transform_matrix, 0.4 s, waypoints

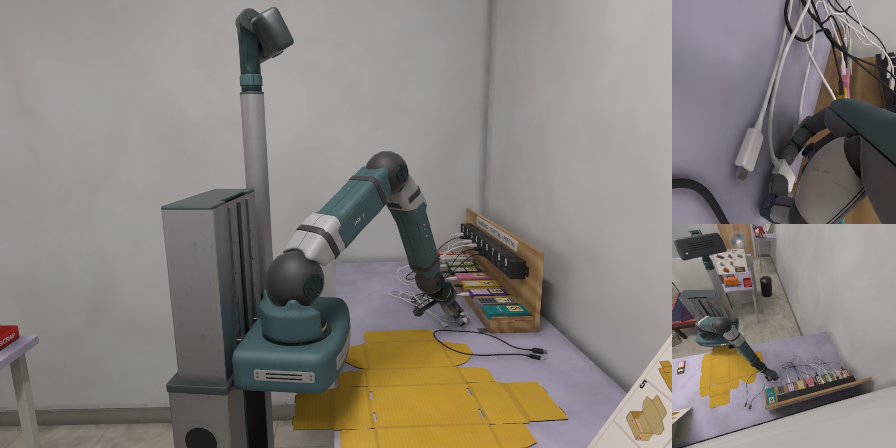R 453 491 1, 60 2 -80, -1 100 1, 5, tips 18 33 106, 20 60 107, 7 45 62. Base. Camera 264 -845 580, -14 97 -20, 99 14 -3
matrix: -0.802 -0.014 0.597 0.453 -0.003 1.000 0.020 0.491 -0.597 0.014 -0.802 0.001; gripper: 0.005; thumb: 0.018 0.033 0.106; index: 0.020 0.060 0.107; middle: 0.007 0.045 0.062
base: 0.000 0.000 0.000

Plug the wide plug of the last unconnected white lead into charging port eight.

matrix: -0.653 -0.139 0.745 0.457 -0.091 0.990 0.105 0.491 -0.752 0.001 -0.659 0.001; gripper: 0.000; thumb: 0.019 0.043 0.101; index: 0.021 0.049 0.102
base: 0.000 0.000 -0.001
